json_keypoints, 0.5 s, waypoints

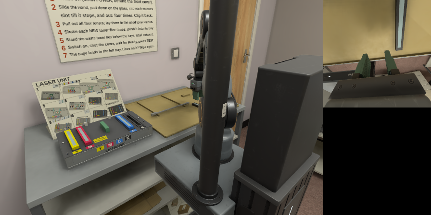R 384 -259 114, 0 1 -100, 2 -100 -1, 38. Base. Camera -308 491 495, 75 -52 -40, -59 -81 -4
{"arm": {"points": [383.8, -259.9, 234.2, 383.6, -230.0, 114.5, 384.8, -288.0, 114.0]}, "base": [0.0, 0.0, 0.000]}

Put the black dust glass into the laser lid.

{"arm": {"points": [377.3, -338.1, 196.4, 378.1, -309.2, 76.4, 377.8, -367.2, 76.4]}, "base": [0.1, 0.0, 0.000]}
